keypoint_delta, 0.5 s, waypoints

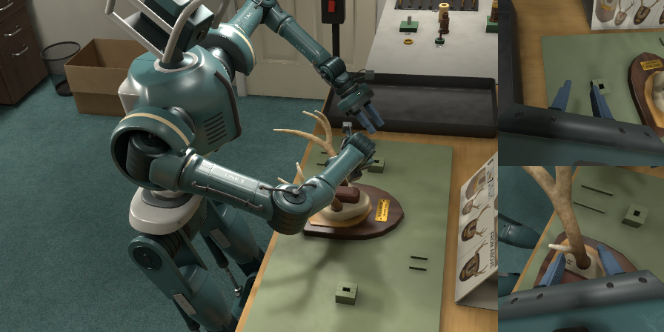R 148 1021 1302, -15 81 56, 95 -4 31, 60. L 274 1006 1502, 54 72 -44, -63 0 -78, 36. Base. Camera 1118, -6 60 80, 100 10 0

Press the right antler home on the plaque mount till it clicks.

R452381340576490556579490468 B500500500
